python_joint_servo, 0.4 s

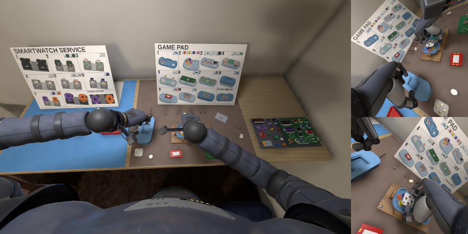R joints 22 19 -60 115 -3 -90 57, 426 -18 50, 0 0 -100, 100 8 0, 19, tips 17 23 107, 17 69 108, 6 45 63, -10 42 56, -22 42 51. L joints 52 64 -86 131 30 -50 48, 399 169 88, 0 0 -100, -83 56 0, 27, tips 16 -18 107, 16 -75 108, 6 -44 74, -10 -40 66, -22 -39 59. Torso joints 817. Base. Head 4 58. Camera 120 6 652, 53 4 -85, 7 -100 0
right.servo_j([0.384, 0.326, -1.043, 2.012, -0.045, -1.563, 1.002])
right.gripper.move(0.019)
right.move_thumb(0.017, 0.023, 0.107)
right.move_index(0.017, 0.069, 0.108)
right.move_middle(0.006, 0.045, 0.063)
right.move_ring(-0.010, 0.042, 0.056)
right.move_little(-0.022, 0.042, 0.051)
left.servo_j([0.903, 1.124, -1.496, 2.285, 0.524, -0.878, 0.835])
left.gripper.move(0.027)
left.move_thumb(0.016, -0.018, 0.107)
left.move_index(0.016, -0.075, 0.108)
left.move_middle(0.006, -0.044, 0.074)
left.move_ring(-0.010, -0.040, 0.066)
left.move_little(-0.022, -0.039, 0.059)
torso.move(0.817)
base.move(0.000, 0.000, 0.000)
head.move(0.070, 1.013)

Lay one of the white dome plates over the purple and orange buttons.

right.servo_j([0.381, 0.297, -1.056, 1.961, -0.064, -1.535, 1.011])
right.gripper.move(0.004)
right.move_thumb(0.017, 0.029, 0.105)
right.move_index(0.018, 0.062, 0.105)
right.move_middle(0.006, 0.044, 0.063)
right.move_ring(-0.010, 0.042, 0.057)
right.move_little(-0.021, 0.041, 0.051)
left.servo_j([0.902, 1.125, -1.497, 2.283, 0.525, -0.874, 0.834])
left.move_thumb(0.016, -0.017, 0.107)
left.move_ring(-0.010, -0.040, 0.065)
left.move_little(-0.021, -0.039, 0.059)
